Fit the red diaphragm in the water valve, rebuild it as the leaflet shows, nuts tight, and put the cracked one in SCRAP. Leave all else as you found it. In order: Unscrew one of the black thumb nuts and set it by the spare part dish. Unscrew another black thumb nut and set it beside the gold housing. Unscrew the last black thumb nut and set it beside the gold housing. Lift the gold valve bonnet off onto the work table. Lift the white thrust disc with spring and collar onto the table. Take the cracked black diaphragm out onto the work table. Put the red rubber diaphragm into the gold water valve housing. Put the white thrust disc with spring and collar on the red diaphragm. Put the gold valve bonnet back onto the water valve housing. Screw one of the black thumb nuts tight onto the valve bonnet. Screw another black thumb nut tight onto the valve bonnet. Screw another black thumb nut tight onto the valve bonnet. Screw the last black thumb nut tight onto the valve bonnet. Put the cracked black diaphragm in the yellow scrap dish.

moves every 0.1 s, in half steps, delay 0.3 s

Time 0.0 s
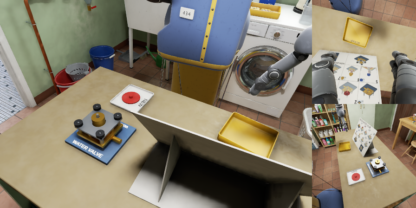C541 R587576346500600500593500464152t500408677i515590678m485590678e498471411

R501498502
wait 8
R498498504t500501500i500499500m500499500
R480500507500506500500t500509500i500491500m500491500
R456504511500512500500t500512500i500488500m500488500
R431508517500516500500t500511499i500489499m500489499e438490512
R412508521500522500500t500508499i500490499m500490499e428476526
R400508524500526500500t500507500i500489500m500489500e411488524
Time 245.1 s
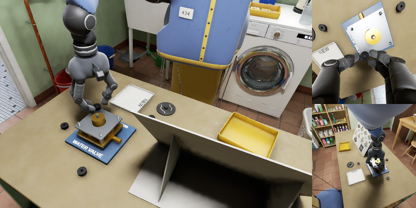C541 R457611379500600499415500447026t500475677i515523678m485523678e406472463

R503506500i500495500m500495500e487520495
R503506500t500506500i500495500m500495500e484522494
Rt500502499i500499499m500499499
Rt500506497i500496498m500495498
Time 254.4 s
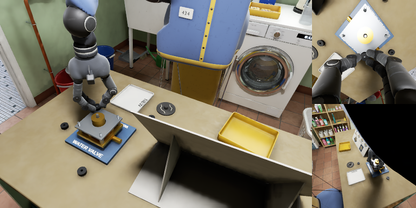C541 R457612378500600499401500486012t500481676i515515678m485516678e399482462

R502502499500596500500
R503502500501596502500
R500502500501598502500t500509497i500493498m500492498e491522494
R500502500500598500500
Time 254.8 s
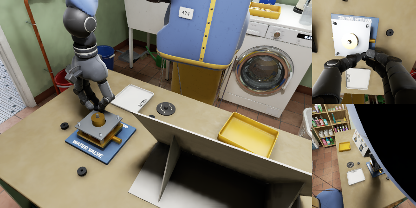C541 R457612378500600499417500555012t500482676i515515678m485516678e397486461

R501502502500596500500e489522498
R500502500500594500500
R501502502500592500500e496506498
R501502502500590500500
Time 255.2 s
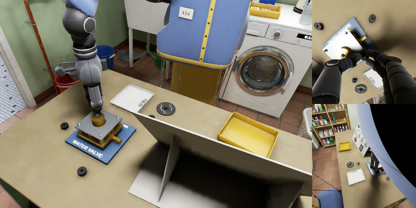C541 R456612378499600500474500596012t500481676i515515678m485516678e395490460

R500502503501592502500e493510500
R500502503501596502500t500507498i500494498m500493497
R500502503500598500500e488522501
R500502503500598500500
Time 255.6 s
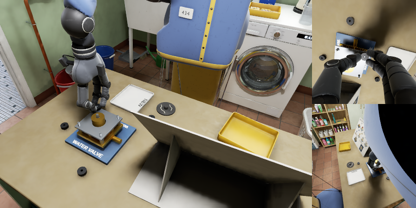C541 R456612378500600500540500592012t500481676i515515678m485516678e394491460

R501502504500596500500e487522502
R502502503501596502500
R502502503501596502500
R502502503500598500500e488520501
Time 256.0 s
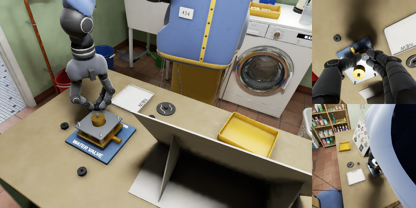C541 R455612378500600501590500543012t500482676i515515678m485517678e392495460

R502502503500598500500
R502502503500598500500
R502502503500598500500t500504499i500499500m500492498e491520501
R502502503501598502500
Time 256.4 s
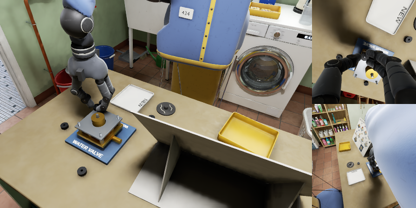C541 R456612379500600501598500482012t500482676i515515678m485517678e390498460

R501502502501598502500i500502501m500491497e492518499
R501504502500598500500
R501504502498598501500i500504501e493518500
R501504502501598502500i500506502
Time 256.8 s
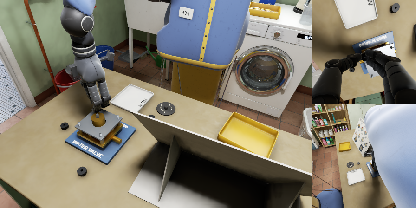C541 R456612379501600500555500416010t500482676i515512677m485519679e389501460

R498504501501582502500m500489496
R498504501500546500500
hold
hold
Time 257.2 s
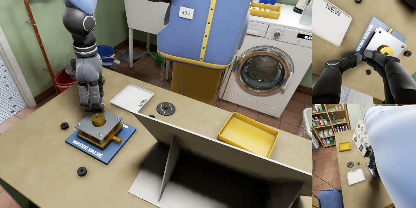C541 R457612379501600500486500401010t500483676i515509676m485520679e388504460

R498502504501502502500i500506503m500492498e506488501
R498500504t500501499i500502501m500496499e508476504
R498496504t500499500i500501500m500501500e508476504
R498490504t500498500i500502500m500502500e509474506
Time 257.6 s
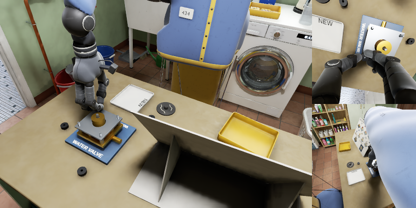C541 R457612379501600499467500405009t500483676i515509675m485518678e387505460

R498480504t500496501i500503500m500503500e514462510
R498468504501498502500t500495500i500504499m500504499e518454512
R497458500500486503500t500495500i500509500e515458511
R500458490498470501500t500496500i500510502e513470505
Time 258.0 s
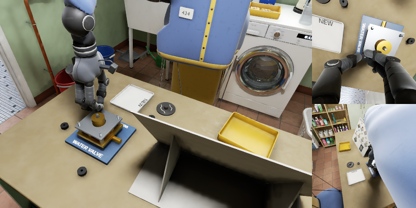C541 R457611379501600500467500406011t500482676i515510676m485520679e389499461

R501470470500456500500m500501500e518482487
R499486447500446500500i500505502e520502466
R496494422500436500500e529508448
R496498407500426500500e541500440
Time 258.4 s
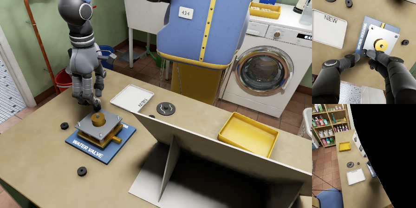C541 R456604378501600499478499402022t500476676i515518676m485523678e393490464

R496496400498420501500e551492434
R496496400498420501500e556492434
R494498401498418501500e561490434
R494500401498420501500e564494435
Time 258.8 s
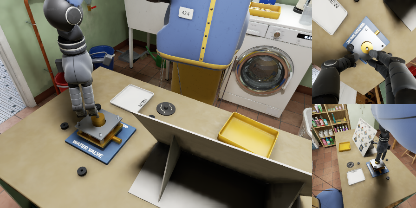C541 R455603363501600501525500403026t500475677i515523678m485524678e400489453

R495510413497420500500e558500440
R498528431497418500500e549508448
R497552458496420501500e517536458
R499574481496422501500e491558467
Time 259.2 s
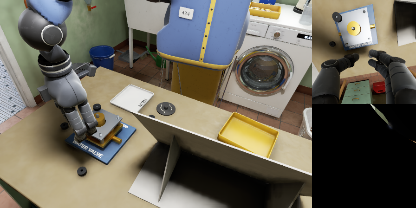C541 R453603341501600502576500435026t500475677i515523678m485524678e413487439

R500578497498440501500e483558476
R502562503498464501500
R504538502498482501500
R504514502
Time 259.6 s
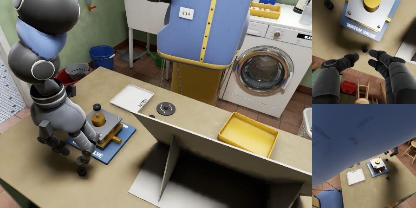C541 R452614330501600501599499490026t500475677i515523678m485524678e419492429

R504500502
hold
hold
R503514500t500497500i500503500m500502500e488530494
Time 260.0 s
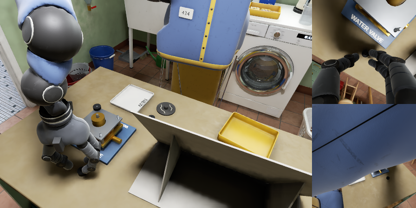C541 R452624330500600501600500508026t500475677i515523678m485524678e417498427

R504528502e480552489
R504534502m500502500
R503526500
R504512502
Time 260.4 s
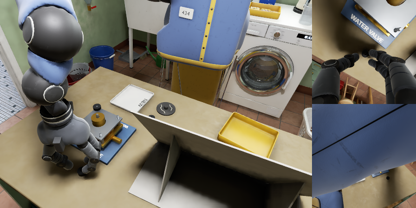C541 R452625330500600501600500507027t500475677i515523678m485524678e416500427

R504500502
hold
hold
Rt500508500i500492500m500492500
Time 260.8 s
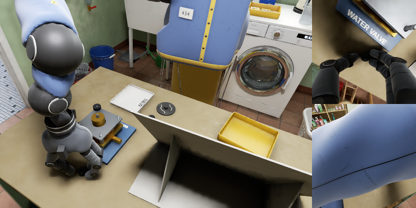C541 R452631330500600501600500507031t500472677i515526678m485526678e414506426

Rt500512500i500488500m500488500
Rt500509500i500493500m500492500
Rt500504499i500497499m500497499
Rt500507496i500495497m500495497
Rt500511495i500492497m500492497
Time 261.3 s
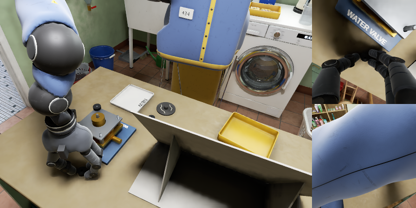C541 R452631330500600501600500507019t500478677i515520678m485520678e414506426

R503486500500480500500m500492497
R501466502500446500500i500492497m500491497
R503448500499418498500e522452507
R504442502500406500500e529442509
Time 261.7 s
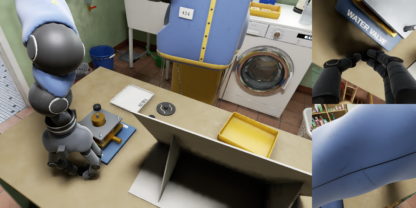C541 R452631330500600501600500507015t500481676i515518678m485518678e414506425

R504440502500402500500e533440509
R503442500500402500500e534442510
R501444502500402500500e534444510
R505448507500400500500e534446513
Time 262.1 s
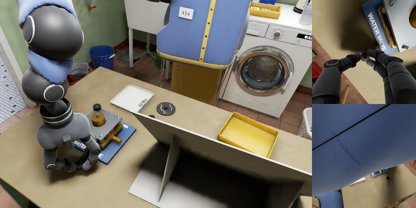C541 R452622330500600501582500557014t500481676i515517677m485518678e418496428

R508450511500398500500e533444516
R514456520500394500500e534446517
R520464525500394500500e534448520
R523474533500392500500e531452522
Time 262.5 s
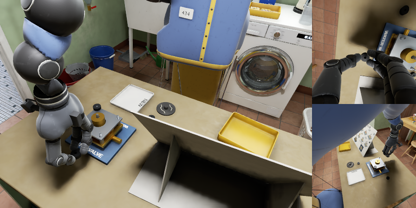C541 R452611331500600500522500598014t500481676i515517677m485518678e425482431

R526482540500392500500e529454524
R531490547502394499500e526456523
R535494549502392499500e528458522
R535496549500396500500e522464524
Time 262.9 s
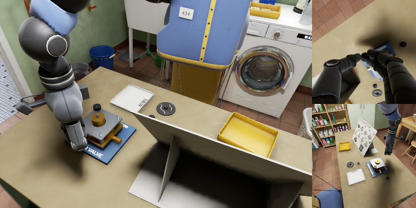C541 R456603336499600500445500583014t500481676i515517677m485518678e433469437

R532500546500404500500e508480519
R520512532502436499500e483508504
R512524516502468499500e466530490
R505522507502488499500e466534487
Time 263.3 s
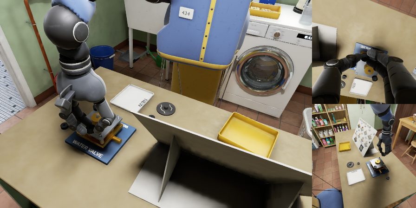C541 R462603346499600499402499518014t500481676i515517677m485518678e439459443

R503508500e474526491
hold
hold
hold
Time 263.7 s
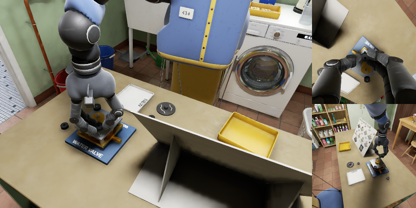C541 R465607350500600500401500486014t500481676i515517677m485518678e435462443

hold
hold
hold
hold
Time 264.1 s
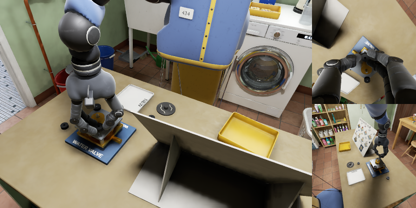C541 R465607350500600500401500486014t500481676i515517677m485518678e433463443

R504502502
R503508500e484520492
R503510500e479524491
R503510500e481522491
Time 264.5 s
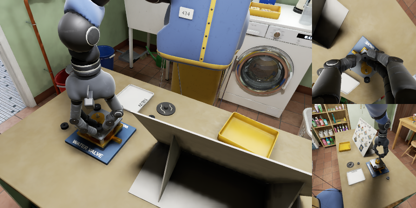C541 R465607350500600500401500486014t500481676i515517677m485518678e433463443

R503508500e484520492
R503508500e484520492
R503508500e486520490
R504508502e486520490
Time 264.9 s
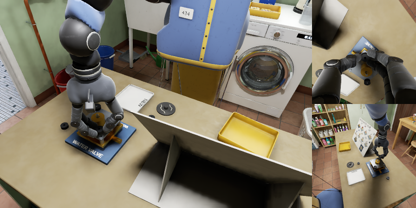C541 R465610350500600500401500486014t500481676i515517677m485518678e430466441

R504508502e485520493
R501506502
hold
hold
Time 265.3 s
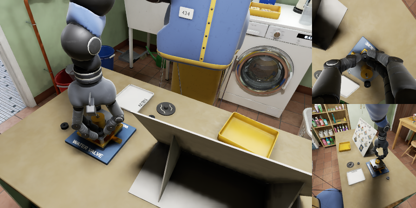C541 R465612350500600500401500486014t500481676i515517677m485518678e428470440

R503496500500506500500e486516498
R503498500500540500500e459546494
R503498500498578501500
R502498499498598501500
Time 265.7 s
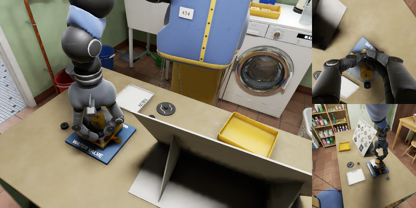C541 R465613350500600500401500487014t500481676i515517677m485518678e427471440

R502498499500598500500
R502498499500600500500
R502498499500600500500e481532491
R503500500500598500500
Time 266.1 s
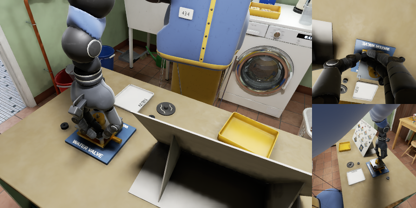C541 R465613349500600499409500543014t500481676i515517677m485518677e419479439

R501500502498600501500
R501498502498600501500e479532495
R501498502500600500500i500494499
R501498502500598500500
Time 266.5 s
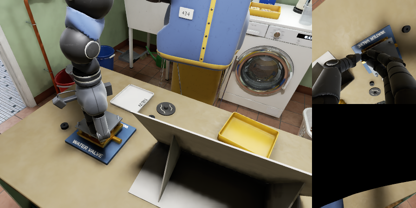C541 R465613349500600500462500593014t500481676i515517677m485518678e415486438

R501498502500596500500e492516496
R502500503500592500500
R502498503498590501500e490518497
R502498503500592500500
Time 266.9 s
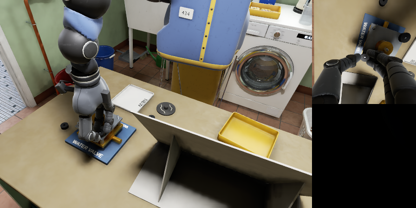C541 R464613349500600500535500594014t500481676i515516678m485518678e410492438

R502498503500596500500
R502498503500598500500e485532496
R502498503501600502500
R502498503501600502500e488526496
